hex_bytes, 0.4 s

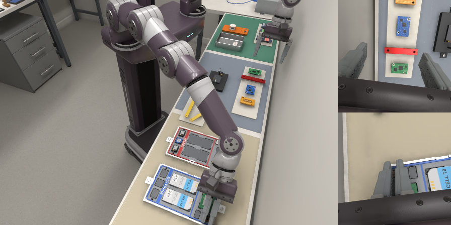R 106 664 209, -25 74 -62, -93 0 38, 9. L 406 537 799, -11 97 -23, -88 2 48, 94. Camera 1550, 0 74 67, 100 0 0

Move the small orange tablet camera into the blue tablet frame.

7F780280C7FE8087FFCC17FC8027FE800800800000
